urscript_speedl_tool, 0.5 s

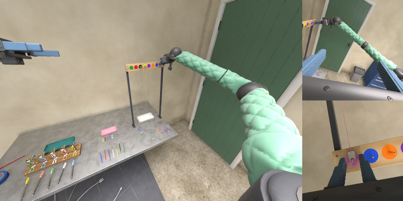R 96 180 961, -39 49 78, -89 0 -45, 28. L -364 28 392, 93 7 37, 38 -22 -90, 110. Camera 847, 0 51 86, 100 0 0

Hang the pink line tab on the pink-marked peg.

speedl(in_tool([0.039, 0.000, -0.064, 0.00, -0.01, 0.00]), a=5) # right
rq_move(177) # right
speedl(in_tool([0.000, 0.000, 0.000, 0.00, 0.00, 0.00]), a=5) # left
rq_move(0) # left
